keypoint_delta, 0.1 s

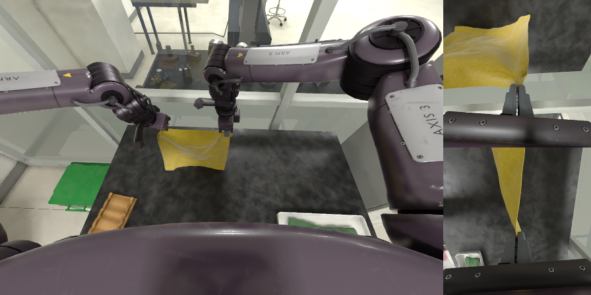R 21 514 385, 5 100 0, 4 0 100, 2. L -226 494 396, 2 91 41, -98 -6 18, 2. Base. Head 0 58. Camera 1620, 0 85 53, 100 0 0

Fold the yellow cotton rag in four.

R489487503517497505516497496 L497505499501499502493498506 B500500500
